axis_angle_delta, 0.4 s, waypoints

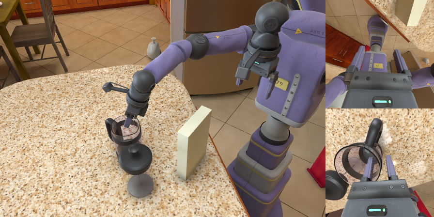R 526 -306 147, 23 -29 -93, -79 -62 0, 29. L 328 -6 338, 0 0 -100, 0 -100 0, 68. Camera 829 208 736, -49 -55 -68, -73 69 -3

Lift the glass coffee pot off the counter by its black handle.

right position: 0.0 0.1 -0.3; rotation: 0.86 -0.50 0.11 0.2; gripper: 0.0
left position: 0.0 0.0 0.0; rotation: -0.90 -0.43 0.12 0.1
